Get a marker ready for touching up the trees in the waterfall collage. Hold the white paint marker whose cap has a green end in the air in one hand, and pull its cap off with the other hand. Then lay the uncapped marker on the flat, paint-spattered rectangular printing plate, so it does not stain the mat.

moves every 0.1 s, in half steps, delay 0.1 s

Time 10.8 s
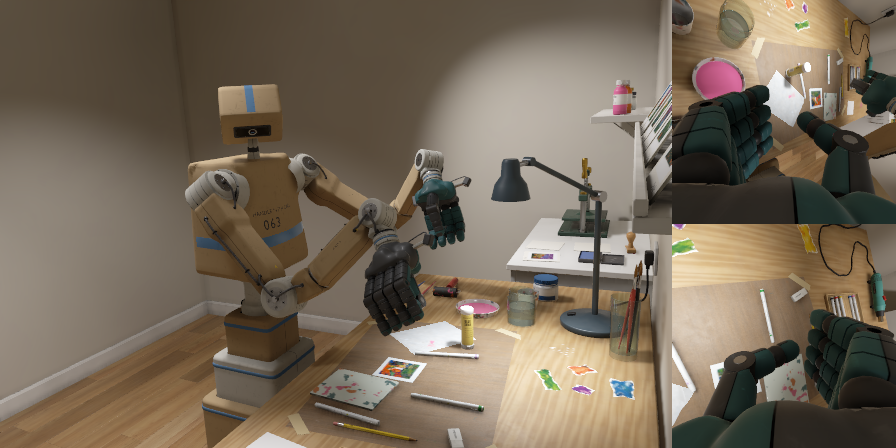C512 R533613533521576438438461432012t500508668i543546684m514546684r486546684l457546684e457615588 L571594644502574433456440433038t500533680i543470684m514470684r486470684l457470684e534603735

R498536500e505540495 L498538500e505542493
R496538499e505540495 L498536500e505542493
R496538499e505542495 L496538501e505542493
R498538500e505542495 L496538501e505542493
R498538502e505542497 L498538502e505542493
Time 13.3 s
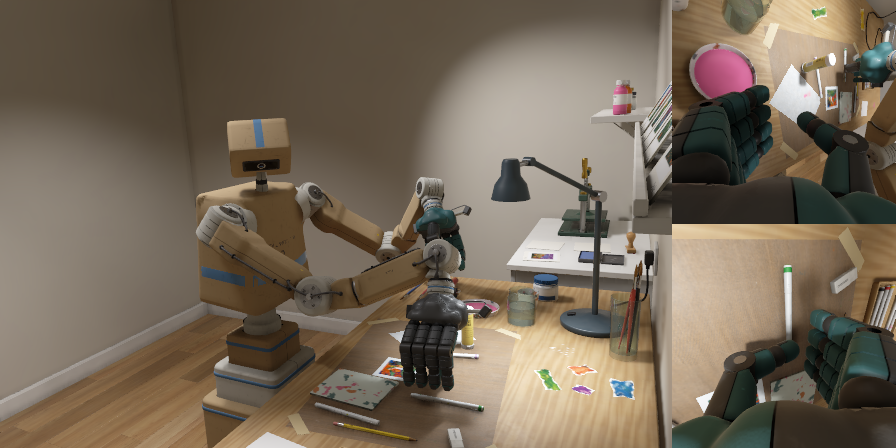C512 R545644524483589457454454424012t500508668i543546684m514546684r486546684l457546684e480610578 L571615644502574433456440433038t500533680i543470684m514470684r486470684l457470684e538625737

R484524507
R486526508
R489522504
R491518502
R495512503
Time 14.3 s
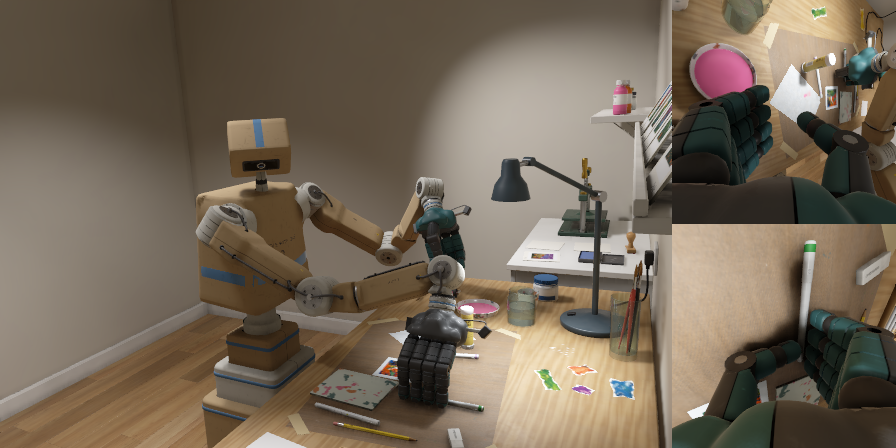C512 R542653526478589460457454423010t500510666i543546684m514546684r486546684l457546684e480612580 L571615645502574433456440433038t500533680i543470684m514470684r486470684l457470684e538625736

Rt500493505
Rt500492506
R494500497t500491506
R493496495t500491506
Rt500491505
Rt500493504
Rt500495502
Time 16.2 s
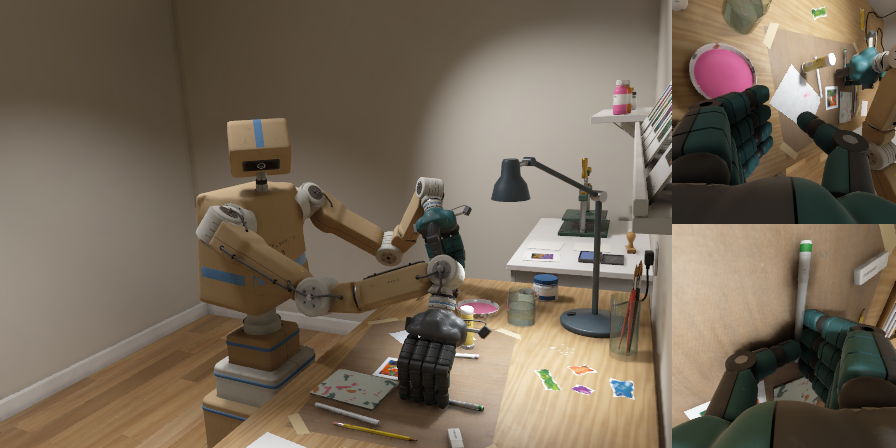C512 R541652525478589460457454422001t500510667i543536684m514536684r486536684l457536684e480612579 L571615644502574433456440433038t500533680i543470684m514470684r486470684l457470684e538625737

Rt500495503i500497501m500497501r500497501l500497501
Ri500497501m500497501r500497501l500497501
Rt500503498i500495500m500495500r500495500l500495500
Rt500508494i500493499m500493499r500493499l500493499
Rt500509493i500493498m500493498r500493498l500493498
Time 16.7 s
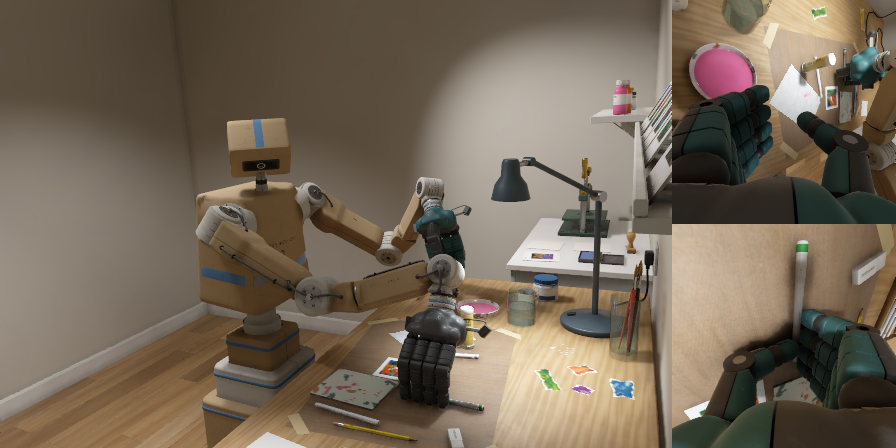C512 R541652525478589460456454423000t500507668i543533685m514533685r486533685l457533685e480612579 L571615645502574433456440433038t500533680i543470684m514470684r486470684l457470684e538625736

Ri500493498m500493498r500493498l500493498
Rt500509493
hold
Rt500507494
hold
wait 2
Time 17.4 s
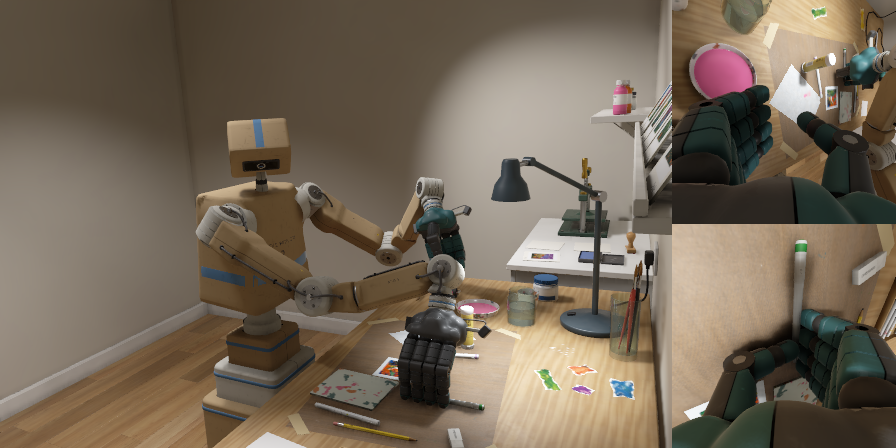C512 R541652525478589460456454423000t500507667i543531684m514531684r486532684l457531684e480612579 L571615644502574433456440433038t500533680i543470684m514470684r486470684l457470684e538625736

R496494501
R498488502
R504476499500496492500
R511462498495492483500t500507495
R518452503497488473500i500493498m500493498r500493498l500493498
R524448513502486466500
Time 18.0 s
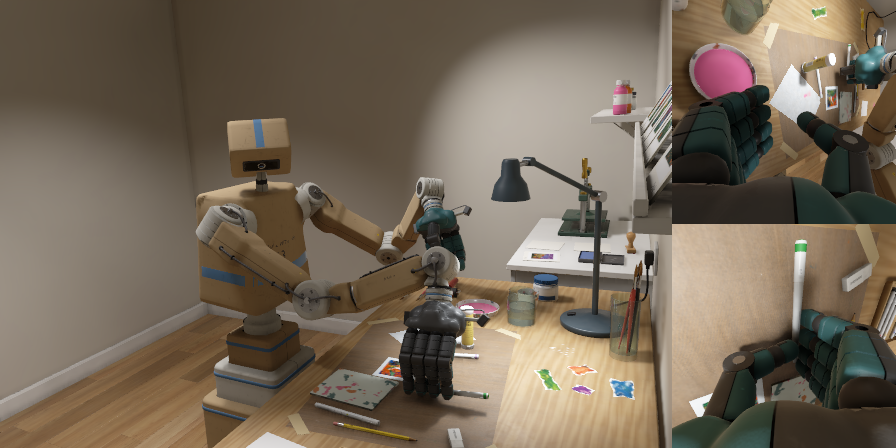C512 R544646525487590457456456421000t500507667i543531684m514531684r486531684l457531684e478614578 L571615644502574433456440433038t500533680i543470684m514470684r486470684l457470684e538625737

R531446528510484459500
R536446547519480455500t500507495 L498496498
R534446567527478454500t500505496 L503488486498500500500
R529448585534476458500 L505478472496498499500
R519448595539476465500 L508468457494498499500
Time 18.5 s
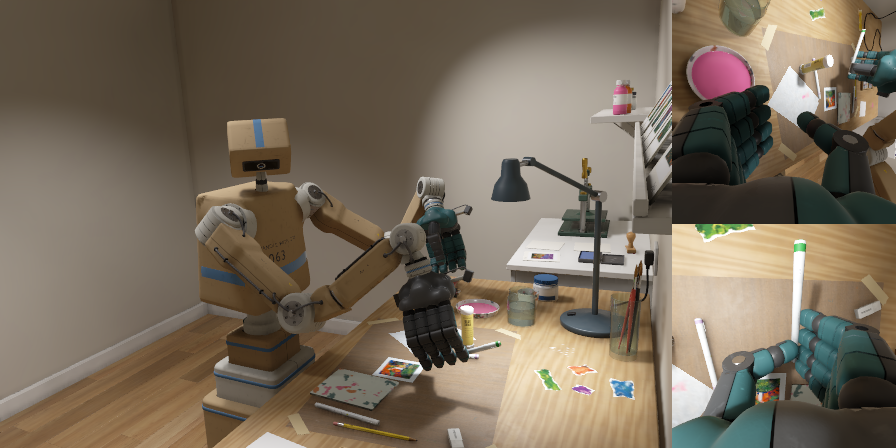C512 R553632538530591473460487409000t500506667i543531684m514531684r486531684l457531684e469620572 L572614642502573432456439434038t500533680i543470684m514470684r486470684l457470684e539625735

R511448604544476472500 L512464447494498499500
R500452606545476478500 L509462441494498499500
R492452606544476482500 L506464438494498501500
R482450606545476488500 L504464436494498501500
R476450605544476492500 L502466435494498499500
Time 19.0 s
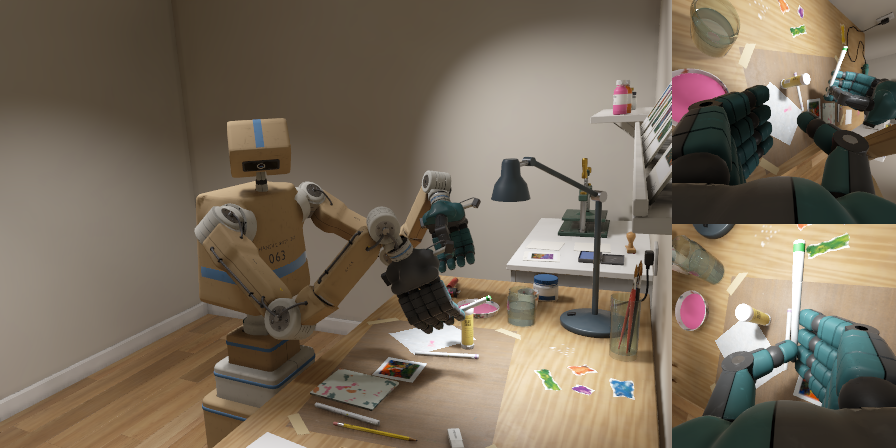C512 R555620567551584516482529406000t500506667i543530684m514530684r486530684l457530684e462621566 L575605627502570428458436436038t500533680i543470684m514470684r486470684l457470684e541622719

R470450602543476496500 L498468435494498499500
R469452598541476500500 L496472434
R476458585536480503500 L494478434496498499500
R484468574532482504500 L491486431496500499500
R497480558522488502500 L492496435
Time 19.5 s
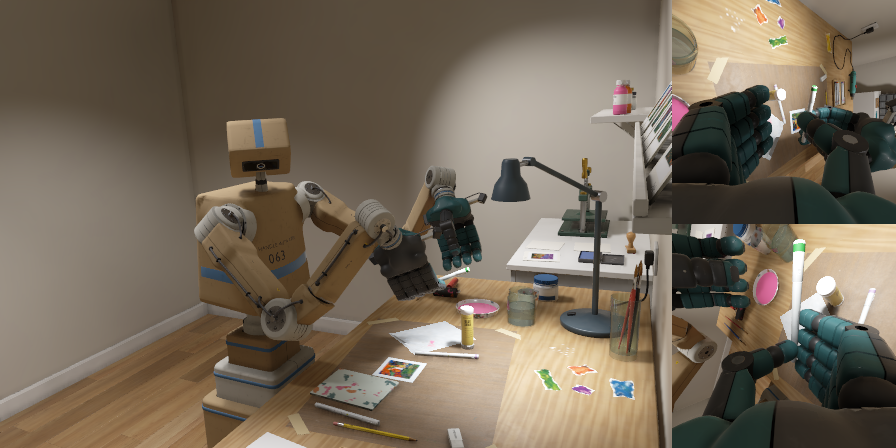C512 R547608593545571554500560420000t500506667i543530684m514530684r486530684l457530684e460620563 L575599608503567426458433438038t500533680i543470684m514470684r486470684l457470684e540617701

R508490542512494502500 L492502444
R507496526506496501500 L494510458
L495512473
L498506487
L498500500498500500500
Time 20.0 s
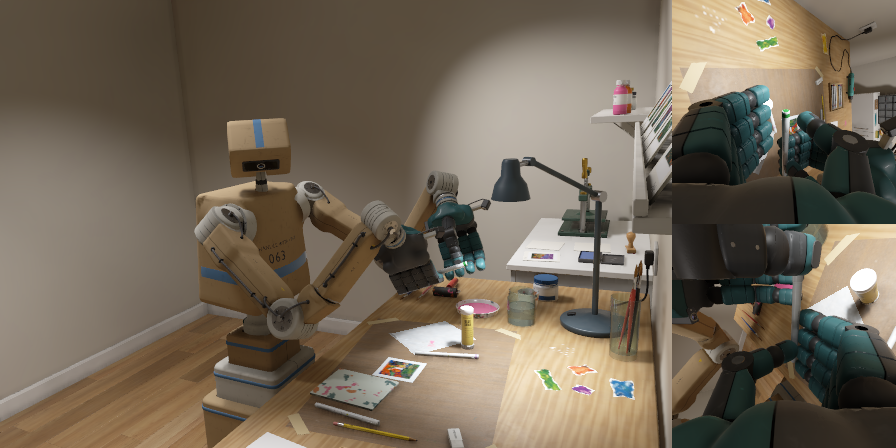C512 R548607600542567562503567426000t500506667i543530684m514530684r486530684l457530684e463621567 L573601595502567426458433439038t500533680i543470684m514470684r486470684l457470684e535616689

hold
hold
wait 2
L499496504
R499496504 L501496506
hold
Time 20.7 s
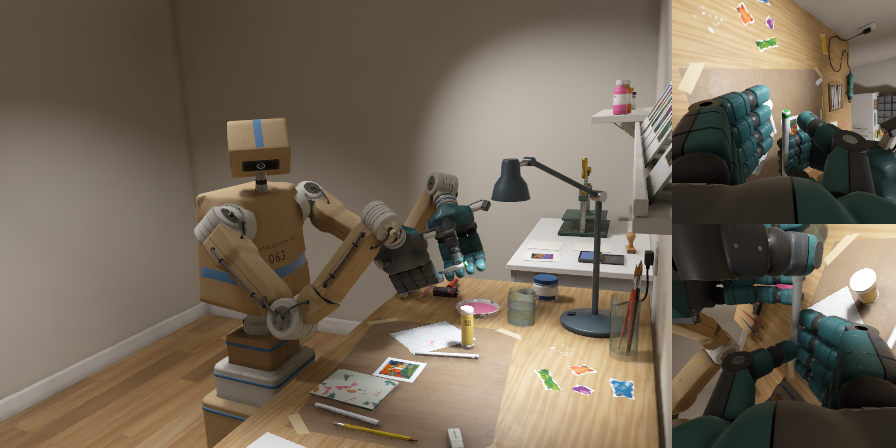C512 R548607600542567562503567426000t500506667i543530684m514530684r486530684l457530684e463621567 L574601595502566425458433439038t500533680i543470684m514470684r486470684l457470684e535616689

hold
hold
L498496502t500495500i500505500m500505500r500505500l500505500
L495494503
Lt500495500i500505500m500505500r500505500l500505500
Lt500495500i500505500m500505500r500505500l500505500
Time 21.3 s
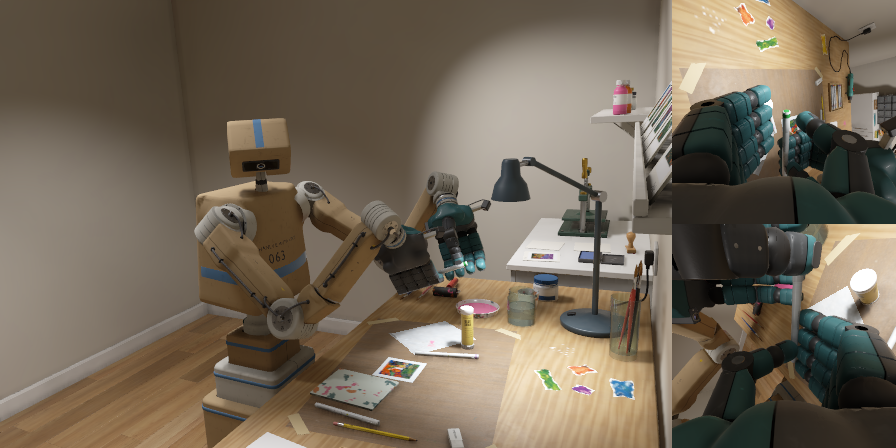C512 R548607601542567562503567426000t500506667i543530684m514530684r486530684l457530684e464621567 L574601595502566425458433439032t500531680i543473684m514473684r486473684l457473684e535616689

L497496504t500495500i500505500m500505500r500505500l500505500
Lt500495500i500505500m500505500r500505500l500505500
Lt500495500i500505500m500505500r500505500l500505500
Lt500495500i500505500m500505500r500505500l500505500
Lt500495500i500505500m500505500r500505500l500505500
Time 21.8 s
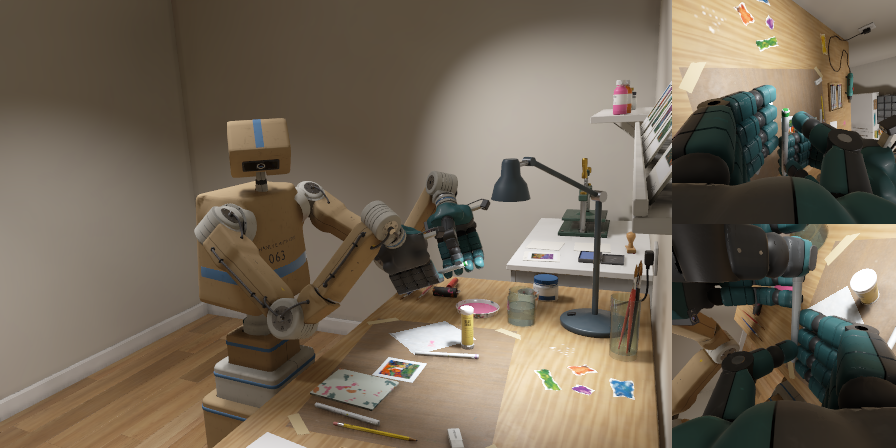C512 R548607601542567562503567426000t500506667i543530684m514530684r486530684l457530684e464621567 L573601595502566425458433439020t500525680i543480684m514480684r486480684l457480684e535616689

Lt500495500i500505500m500505500r500505500l500505500
Lt500495500i500505500m500505500r500505500l500505500
Lt500495500i500505500m500505500r500505500l500505500
Lt500501500i500505500m500505500r500501500l500501500
Lt500501500i500506500m500501500
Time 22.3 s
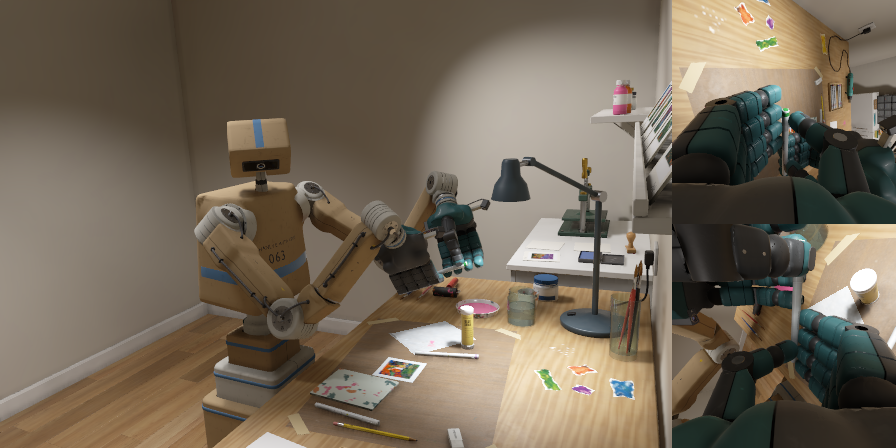C512 R548607601542567562503567426000t500506667i543530684m514530684r486530684l457530684e464621567 L573601596502566425458433439008t500520681i543486684m514486684r486486684l457486684e535616689

Lt500494498i500503499m500503499r500503499l500503499
Lt500483493i500507497m500507497r500507497l500507497
Lt500473488i500511495m500511495r500511495l500511495
Lt500472486i500513494m500513494r500512494l500512494
L498496502r500512495l500512495
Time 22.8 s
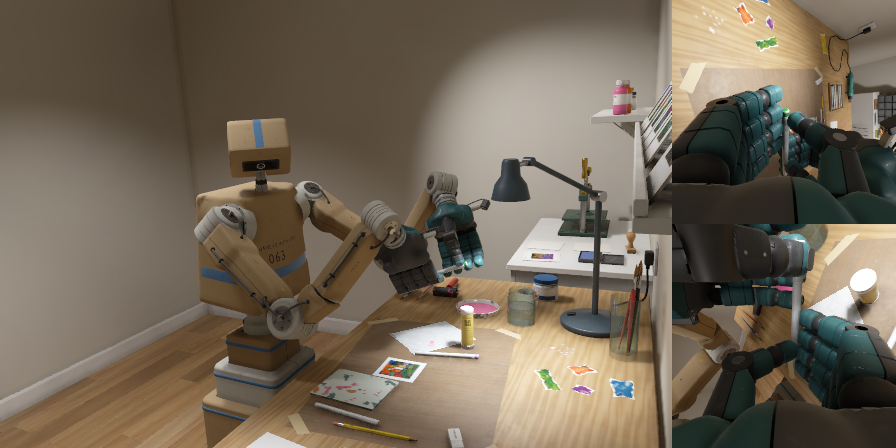C512 R548607600542567562503567426000t500506667i543530684m514530684r486530684l457530684e463621567 L573601596502566425457433439005t500518680i543488684m514488684r486488684l457488684e535616689

Lt500474487i500512495r500512495
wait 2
Rt500501500i500505500m500505500r500505500l500505500
Rt500501500
Rt500499500i500505500m500505500r500505500l500505500
Rt500499500i500506500m500506500r500506500l500506500
Rt500499500i500505500m500505500r500505500l500505500
Ri500505500m500505500r500505500l500505500
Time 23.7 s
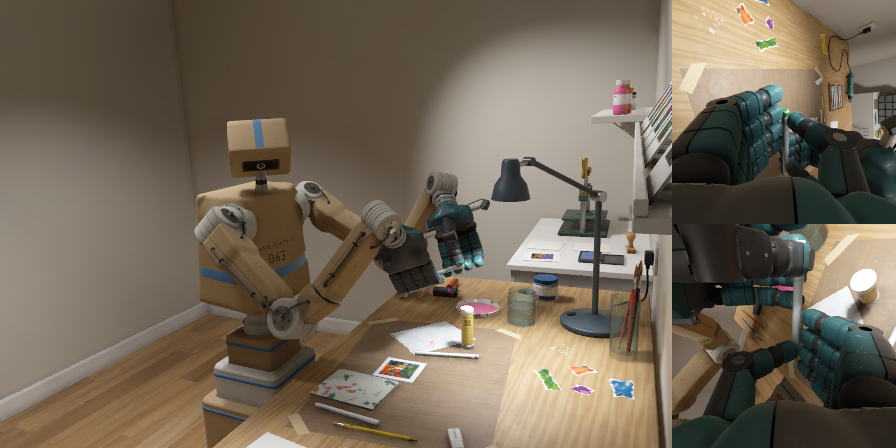C512 R548607601542567562503567426003t500506667i543536684m514536684r486536684l457536684e464621567 L573601595503566425457433439004t500518679i543488683m514488683r486488683l457488683e535616689

Ri500505500m500505500r500505500l500505500
hold
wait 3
R497494504t500473512i500486500m500486500r500486500l500486500
R497490504t500456515
Rt500451514
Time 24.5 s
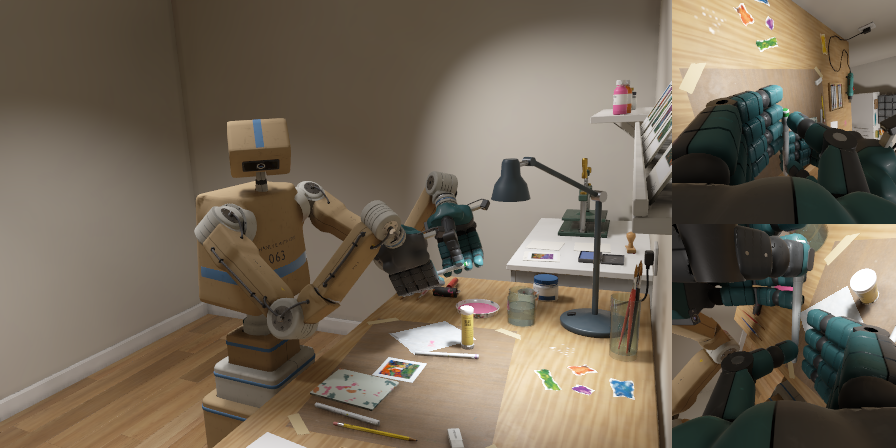C512 R548607600542567562503567426011t500504668i543540684m514540684r486540684l457540684e463621567 L573601595503566425457433439004t500518679i543488683m514488683r486488683l457488683e535616689

Rt500470507
R500500500t500489502
R500504498t500501499i500498499m500498499
R499508494t500504499i500498499m500498499
R500512490m500499499
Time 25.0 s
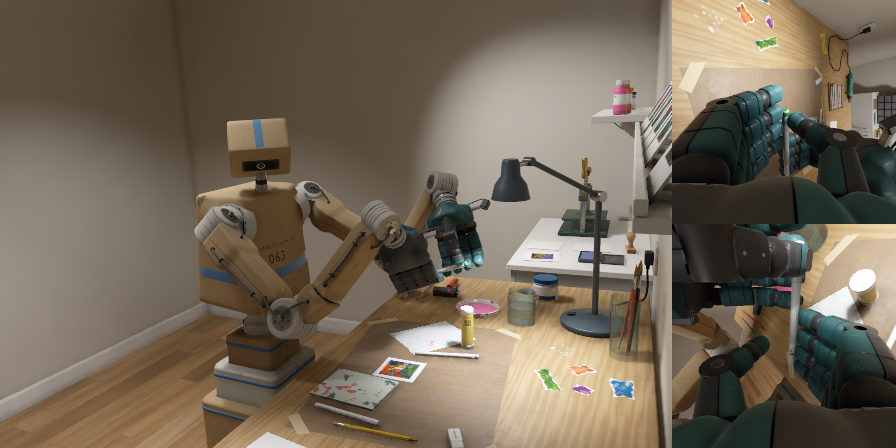C512 R548607600542567562503567426038t500465681i543529684m514529684r486529684l457529684e463621567 L573600595502566425458433439004t500518679i543488683m514488683r486488683l457488683e535616689

R500510490t500502500i500499500
R498506491i500500499
Ri500500499
Ri500500499
R499496504i500501500
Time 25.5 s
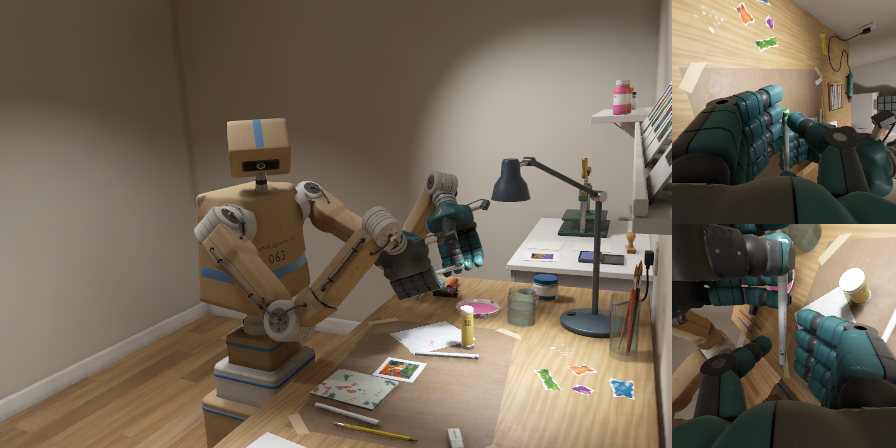C512 R548610597542567562503567426034t500468680i543528684m514528684r486528684l457528684e462622566 L573601595502566425458433439004t500518679i543488683m514488683r486488683l457488683e535616689

Ri500501500
hold
Lt500475488m500513494r500513495l500512495
Rt500505500i500495500m500495500r500495500l500495500
R498494502
Rt500505500i500495500m500495500r500495500l500495500
R498494500t500505500i500495500m500495500r500495500l500495500
R498494500t500505500i500495500m500495500r500495500l500495500
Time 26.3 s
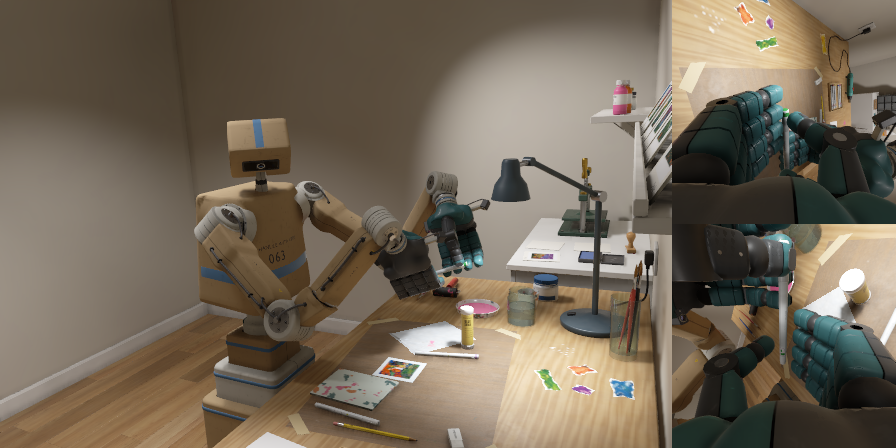C512 R548609597542567562503567426025t500472680i543523683m514523683r486523683l457523683e462622566 L573601595502566425458433439004t500518679i543488683m514488683r486488683l457488683e535616689

Rt500505500i500495500m500495500r500495500l500495500
R497496504t500505500i500495500m500495500r500495500l500495500
Rt500505500i500495500m500495500r500495500l500495500
Rt500505500i500495500m500495500r500495500l500495500
Rt500505500i500495500m500495500r500495500l500495500
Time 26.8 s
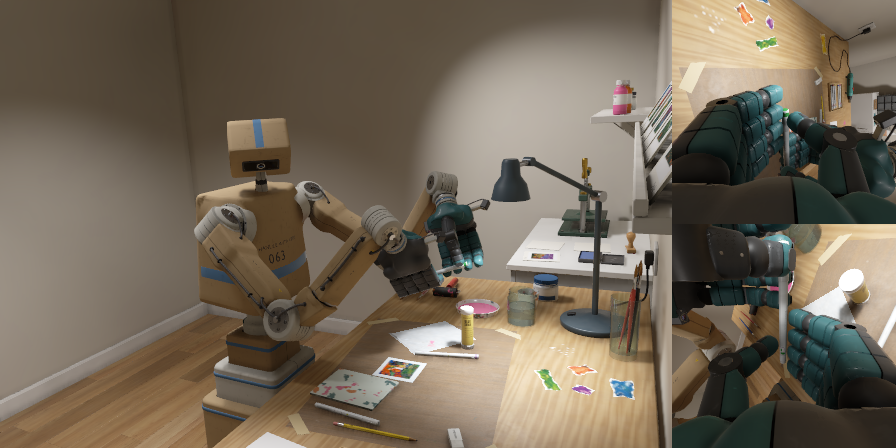C512 R548609597542567562503567426011t500478680i543516683m514516683r486516683l457516683e462622565 L573601595502566425458433439004t500518679i543488683m514488683r486488683l457488683e535616689

Rt500505500i500495500m500495500r500495500l500495500
Rt500499500i500499500m500499500r500499500l500495500
Rt500499500i500501500m500501500r500501500l500494500
Rt500507498i500497499m500497499r500497499l500497499
Rt500518493i500493497m500493497r500493497l500493497
Rt500527487i500489495m500489495r500489495l500489495
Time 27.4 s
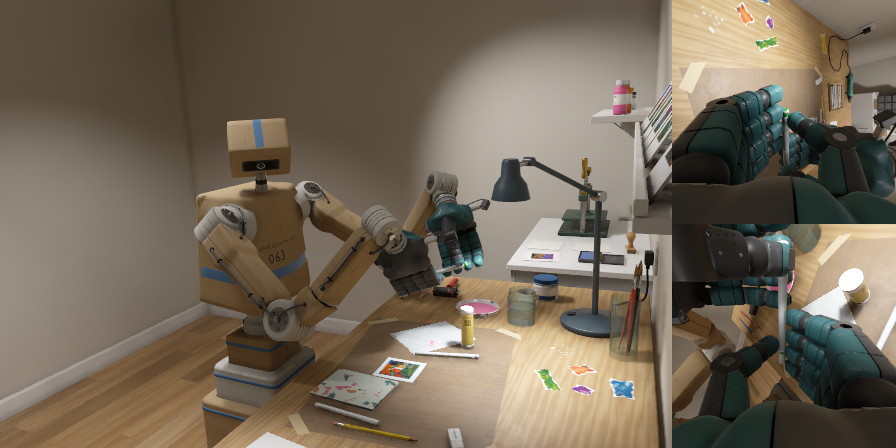C512 R548609597542567562503567426007t500480681i543513684m514513684r486513684l457513684e462622565 L573601595502566425457433439004t500518679i543488683m514488683r486488683l457488683e535616689

Rt500528486i500487495m500487495r500487495l500488495
Rl500488495
Rt500526487
Ri500488495m500488495
Rr500488495
hold
hold
hold
R497494504
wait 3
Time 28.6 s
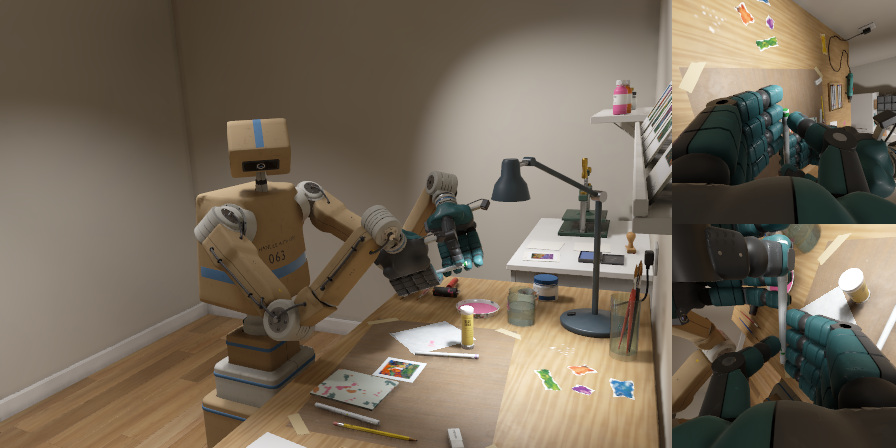C512 R548609597542567561502567426004t500483680i543512684m514512684r486512684l457512684e462622565 L573600595502566425458433439004t500518679i543488683m514488683r486488683l457488683e535616689

R497496504
R495498503 L502496500
R493498505 L506496501
R491498506 L508494500
R488500508 L513492498
R482502507 L519490497
R482502507 L517490497
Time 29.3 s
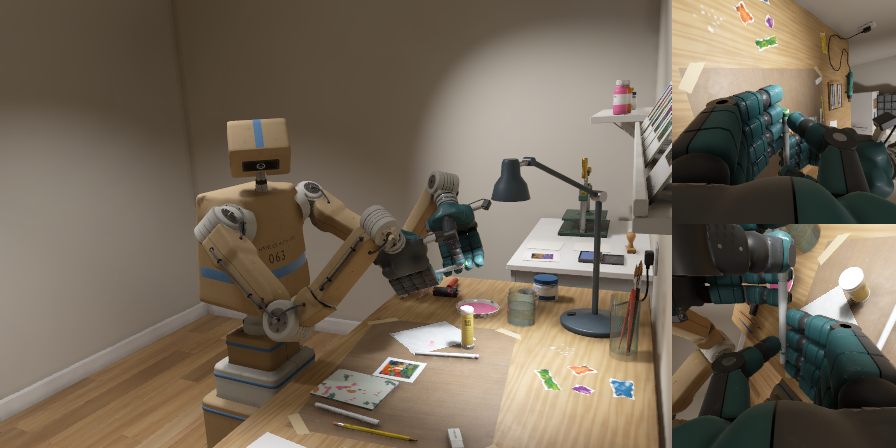C512 R547609597542567561502567426003t500483680i543512684m514512684r486512684l457512684e461622565 L574600595502566425458433439004t500518679i543488683m514488683r486488683l457488683e536615689

R484502507 L517490497
R484502507 L515490497t500476489r500513494
R485502505 L514490499
L508492501
hold
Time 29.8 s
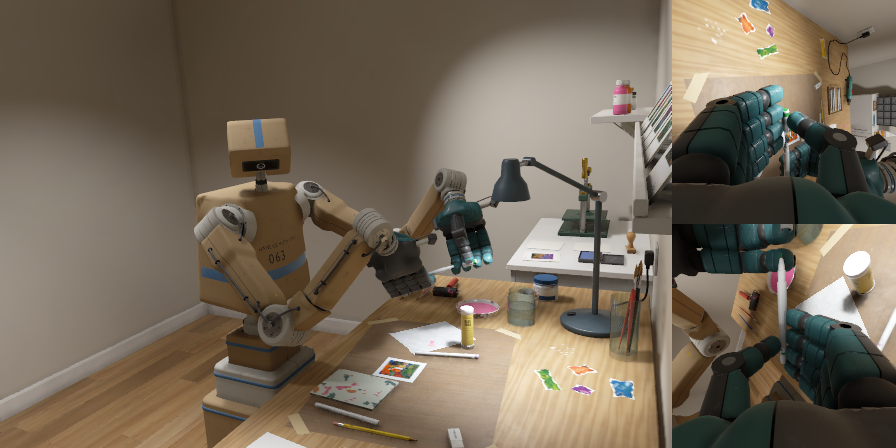C512 R543611599542567562503567426003t500483680i543512684m514512684r486512684l457512684e458625565 L579599594502566425458433439004t500518679i543488683m514488683r486488683l457488683e538611689

hold
R490484498496496497500 L507496518
R481472490491492492500 L518494536
R476474477484486487500 L528492554500498500500
R476486465477480483500 L536490566502498498500
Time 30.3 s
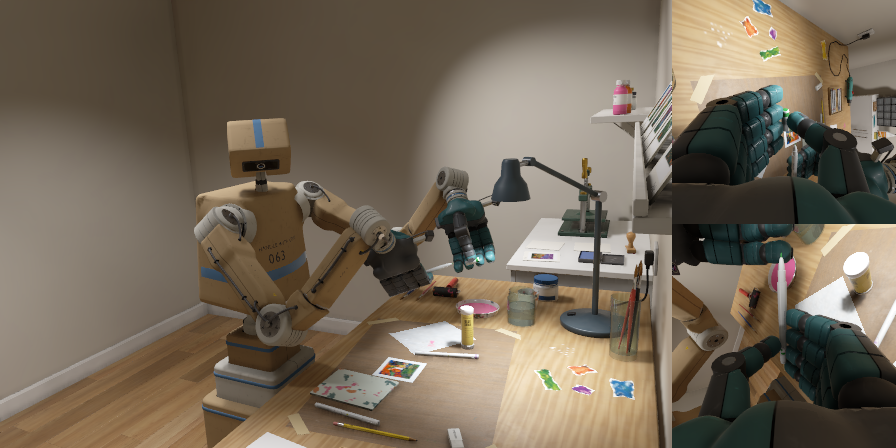C512 R541608597542568561507564424003t500483680i543512684m514512684r486512684l457512684e457623562 L582598597502566425458433439004t500518679i543488683m514488683r486488683l457488683e540611692

R474496452472474478500 L548492578504500499500
R474504444466470475500 L559494588507498497500
R473510438464468475500 L563496595509496496500
R471512440464466477500 L564496593511496496500
R469516437463464479500t500525488i500487494m500487494r500487494 L568498592513496496500
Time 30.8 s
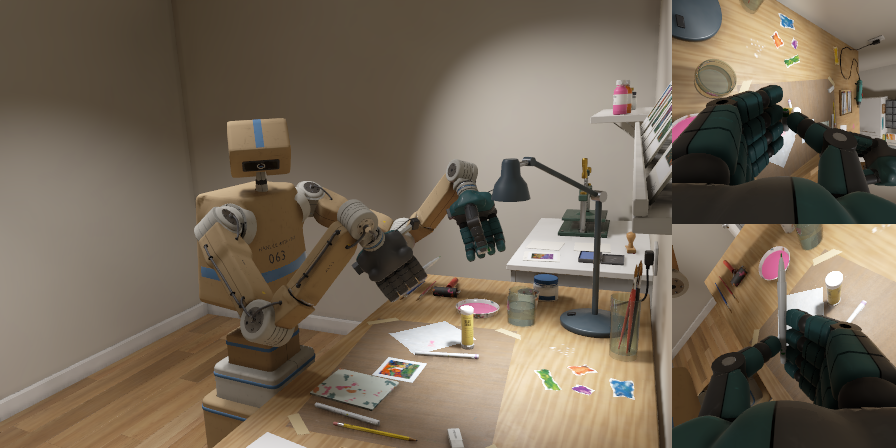C512 R534609583542575551538537415003t500483680i543512684m514512684r486512684l457512684e449618553 L596597618506570429457437435004t500518679i543488683m514488683r486488683l457488683e547606708

R471516438463462479500 L570498593513494496500
R469518437463460481500 L570500593515492497500
R467520439463460483500 L568502590517492497500
R467520437464460485500 L566508592517492497500
R465520438464458485500 L564514593518492499500
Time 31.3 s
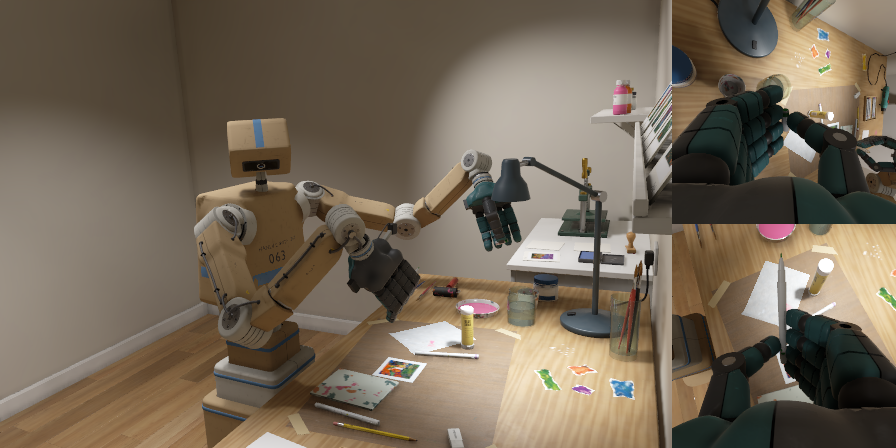C512 R527614566541582540571499429003t500483680i543512683m514512683r486512684l457512683e437614546 L615598643511578439460447425004t500518679i543488683m514488683r486488683l457488683e553596720

R465520438464458487500 L560522593520490502500
R462522440465458489500 L554530592522492502500
R461524440465456491500 L544546592526494505500
R460522442467454492500 L529560585529494509500
R458524441467454494500 L511578569530496514500
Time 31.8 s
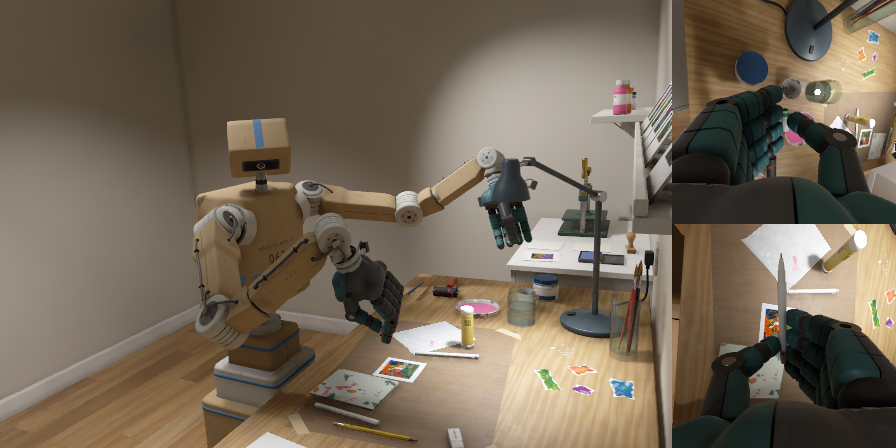C512 R517621548537588528591472468003t500483680i543512683m514512683r486512684l457512683e426611541 L631606669511589455466461414004t500518679i543488683m514488683r486488683l457488683e555587725

R458528441466454496500 L495592550530500516500
R458534443470454498500 L479600523528502515500
R459536449472456499500 L469596500524502513500
R461540456476462499500 L466584483517502509500
R468544465481470503500 L468566478509502506500
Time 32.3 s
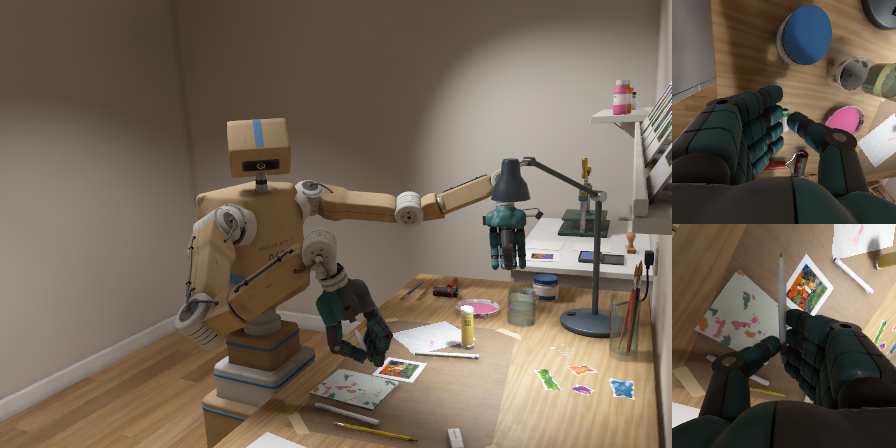C512 R507631532531593517592466518003t500483680i543512683m514512683r486512684l457512683e416609539 L630631680498598478470478407004t500518679i543488683m514488683r486488683l457488683e554588719

R478540477487480502500 L473546479506500503500
R487534492492490500500 L479534484
R494526499 L487524492
R498520502 L494520501500500500500
R500514502500500500500 L495516503
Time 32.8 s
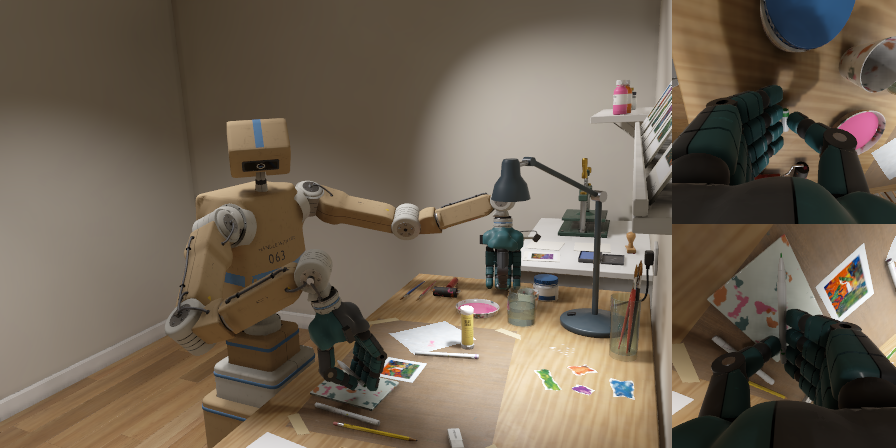C512 R502642526528595512588469537003t500483680i543512683m514512683r486512684l457512683e411613541 L625644675495598483470482406004t500518679i543488683m514488683r486488683l457488683e552597715

R499510504 L496512501
R497506504 L496508501
R498502502 L495504503
R498500502
hold
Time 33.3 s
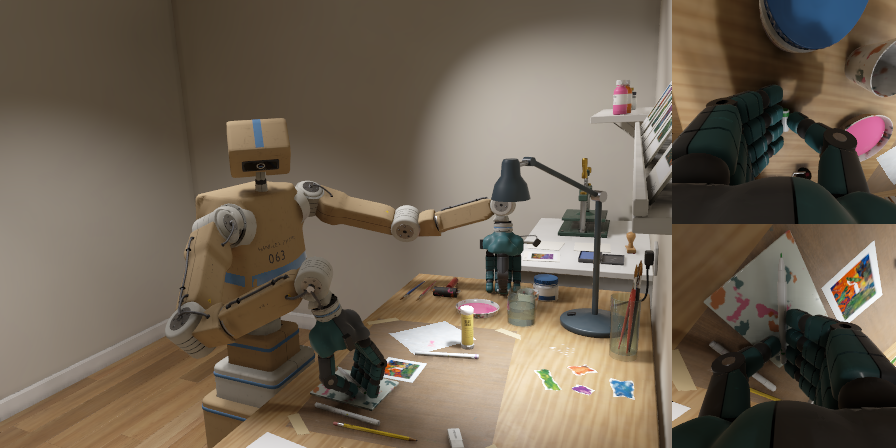C512 R502645526528595512588469537003t500483680i543512683m514512683r486512684l457512683e410615542 L625648675495598483470483406004t500518680i543488683m514488683r486488683l457488683e552598715

hold
R500494502t500513495i500493497m500493497r500493497l500494497 L495500503t500488495i500506498m500507497r500507497l500506498
R500490502t500500501i500499500m500499500r500499500l500499500 Lt500499500i500499500m500499500r500499500l500499500
R500488502t500499500i500501500m500501500r500501500l500501500 L495498503t500501500
Rt500499500i500502500m500502500r500502500l500502500 Lt500501500i500498500m500498500r500498500l500498500
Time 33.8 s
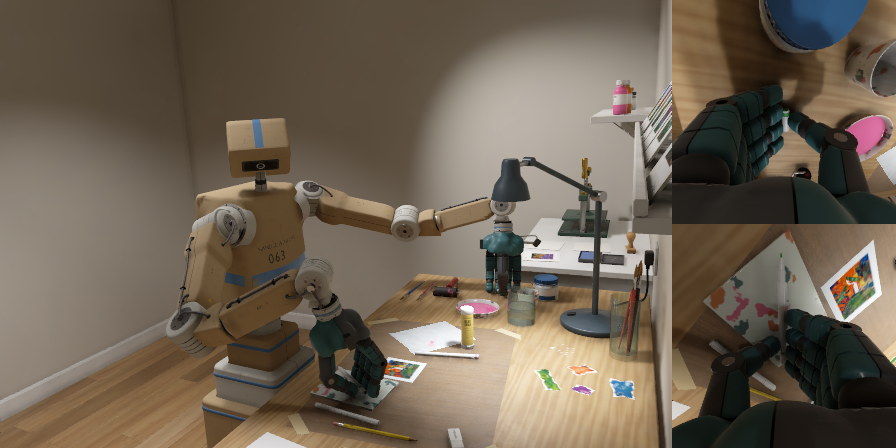C512 R502645526528595512588469537006t500481680i543513684m514513684r486513684l457513684e411615541 L625648675495598483470483406006t500520680i543487683m514487683r486487683l457487683e552598715

R497490504t500499499i500502500m500502500r500502500l500502500 Lt500501500i500498500m500498500r500498500l500498500
Rt500498499i500503500m500503500r500503500l500503500 L495498505t500502499i500497500m500497500r500497500l500497500
R498492502t500491499i500510499m500510499r500511499l500510499 L495496505t500509500i500489500m500489500r500489500l500489500
R498492502t500484500i500514500m500515500r500516500l500514500 L495494503t500516499i500487499m500487499r500487499l500487499
R500490502t500488501r500513500 L497490504t500512500i500484499m500484499r500484499l500485500
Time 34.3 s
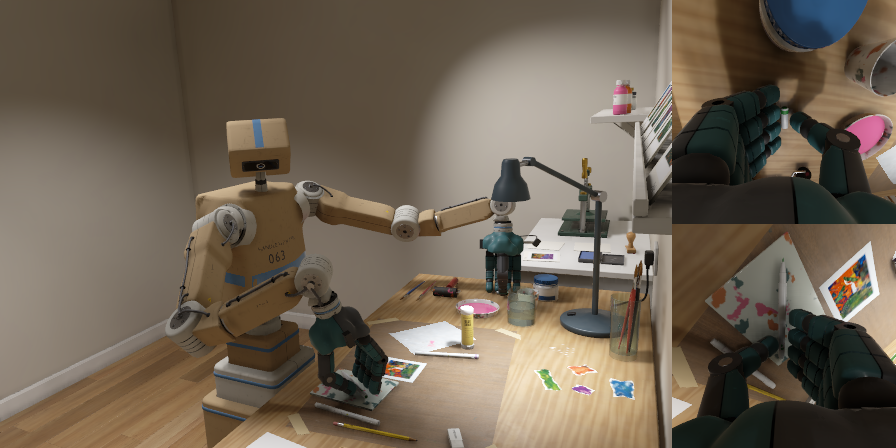C512 R502643526528595512588469537017t500477680i543519684m514519684r486519684l457519684e411614541 L625647675494598483470483406017t500524680i543482683m514482683r486482683l457482683e552598715

R500488502t500493500i500507500m500507500r500507500l500507500 L497484504t500506500i500484499m500487500r500488500l500491500
R498478502t500498500 L500474502498500498500i500494501m500495501r500495501l500496501
R496464499496502497500 L502464500497500495500i500500501m500500501r500500501
R495448493491504494500 L507450503496498489500
R493440484488504490500 L511442508495496485500
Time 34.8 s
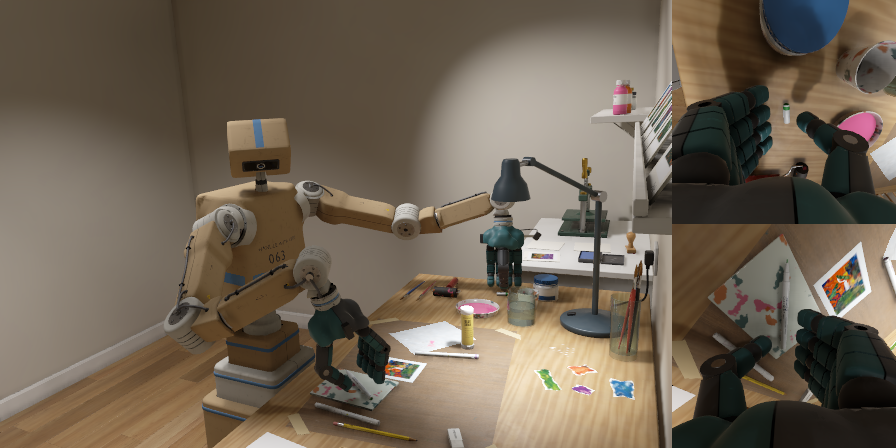C512 R502638526530595510588469537035t500468680i543529684m514529684r486529684l457529684e410611540 L626641674497598482470482406037t500533680i543469683m514469683r486469683l457469683e552596715

R491440482483506484500 L508440514492494478500
R491444482477506479500 L499442516489494473500
R493450493477504479500 L484450517489498471500
R495456503477500479500 L469460514491500472500
R498466512479496480500 L455472510490502476500
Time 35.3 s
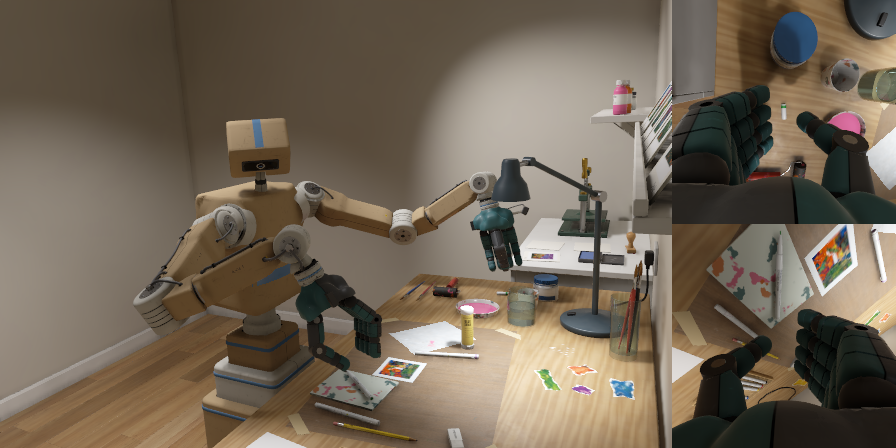C512 R501624522544589492584462540035t500468680i543529684m514529684r486529684l457529684e397598536 L626626678521595476469483406036t500533680i543470684m514470684r486470684l457470684e550604728

R498476520485494483500 L450480507492506480500
R499484524488494488500 L455488504494506487500
R500488522492494490500 L463494501497504493500
R499492514 L479498502498504498500
R497496506500498498500 L493498503
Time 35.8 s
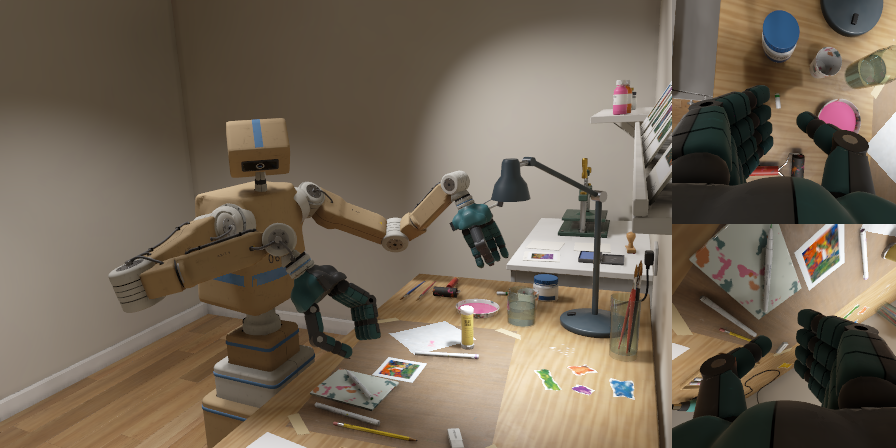C512 R501619527556582484577457548035t500468680i543529684m514529684r486529684l457529684e384585536 L614623678534589471463484408036t500533680i543470684m514470684r486470684l457470684e544614742

hold
hold
hold
hold
hold
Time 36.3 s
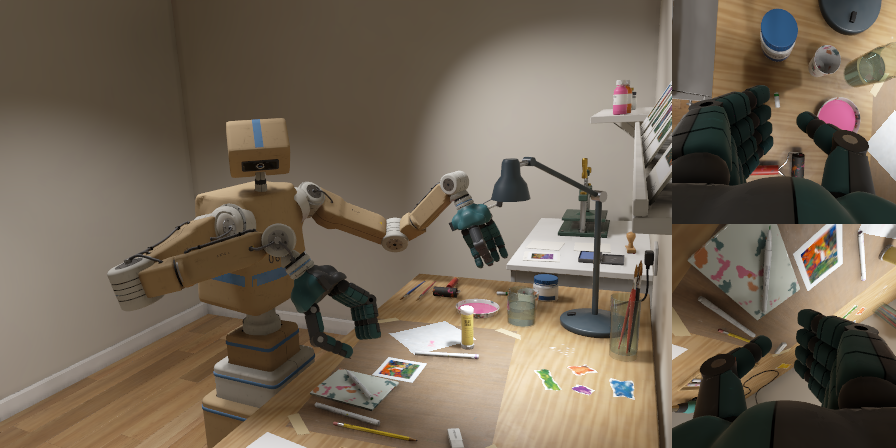C512 R502620527556581485576457548035t500468680i543529684m514529684r486529684l457529684e383584536 L614623678534589470463483409036t500533680i543470684m514470684r486470684l457470684e544614743

hold
hold
hold
hold
hold
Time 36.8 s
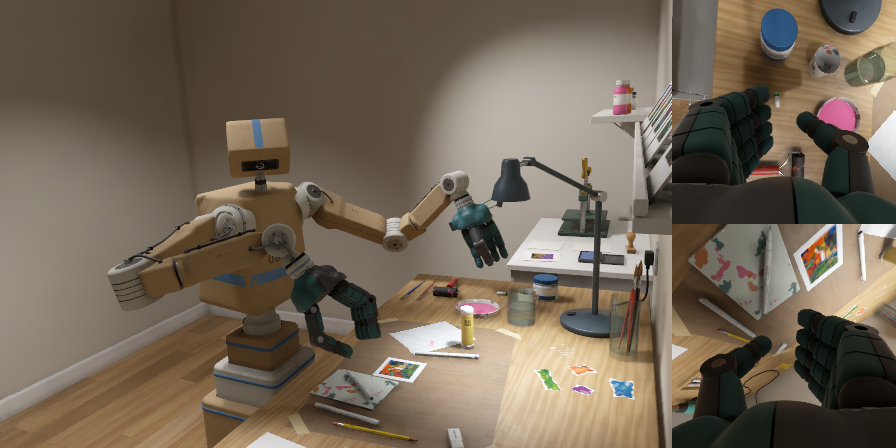C512 R502620527556581485576457548035t500468680i543529684m514529684r486529684l457529684e383584537 L614623678534589470463483409036t500533680i543470684m514470684r486470684l457470684e544614743

done
